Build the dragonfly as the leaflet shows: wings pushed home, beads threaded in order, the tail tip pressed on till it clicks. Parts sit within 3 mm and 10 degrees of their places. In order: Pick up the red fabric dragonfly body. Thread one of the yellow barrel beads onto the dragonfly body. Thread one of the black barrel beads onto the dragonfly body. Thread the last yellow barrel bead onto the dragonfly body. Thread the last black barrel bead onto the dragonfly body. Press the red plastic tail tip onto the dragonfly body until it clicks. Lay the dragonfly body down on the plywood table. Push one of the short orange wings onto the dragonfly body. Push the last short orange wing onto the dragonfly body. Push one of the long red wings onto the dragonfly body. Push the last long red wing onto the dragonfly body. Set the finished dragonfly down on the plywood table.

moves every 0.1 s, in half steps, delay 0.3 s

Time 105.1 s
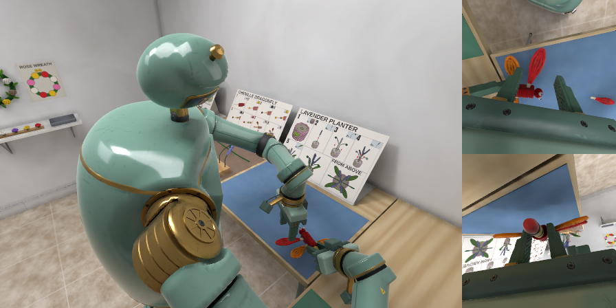C530 R557652373474559577405500468026e531610271 L538643381502600504474497596053e527604449

L504510538502434504500
L504510538504432503500
L504508538505432504500
L504508538505434504500e486492534
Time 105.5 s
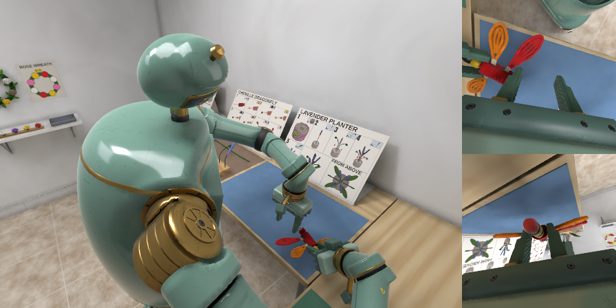C530 R557652373474559577405500468026e531610271 L540645389496600504430494571053e525602457

L504506538504434503500e484496533
L503506537504432503500
L503506537504432503500
L503504537504434503500
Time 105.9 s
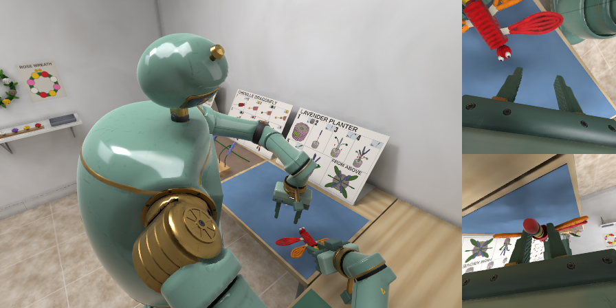C530 R557652373474559577405500468026e531610271 L541647398491600503404491526053e523599465

L503502537504434503500
L502504535505434504500
L502504535505434504500e481492528
R498498501 L505502536504432503500e476494528
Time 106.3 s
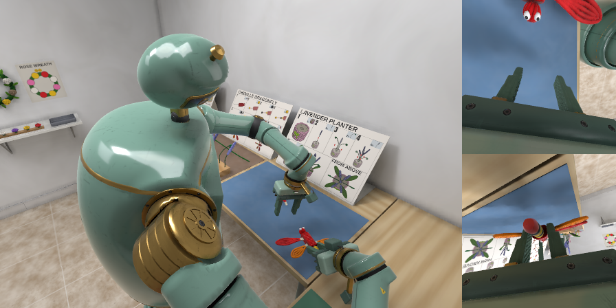C530 R557652373474559577405500468026e531610271 L542649406488599500404489474053e519596473

R493496504 L504500534504432503500
R489494506 L502500535505434504500
R486492507 L502500535505434504500
R485488510 L504500534502434504500
